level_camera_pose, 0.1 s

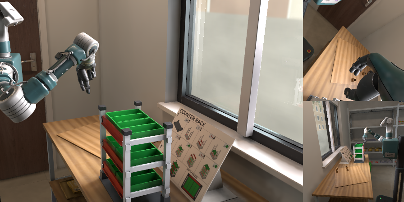R -262 371 1334, 15 99 6, -40 1 92, 38, tips 15 20 124, 23 73 126, 7 73 125, -10 41 63, -21 40 57. Base. Camera 776, 1 30 95, 100 -2 0
R434593583515599506460501592038t500500500i500500500m500500500r500500500l500500500 B500500500

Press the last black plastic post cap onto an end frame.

R425589587515599506460500592039t500499500r500500501l500500501
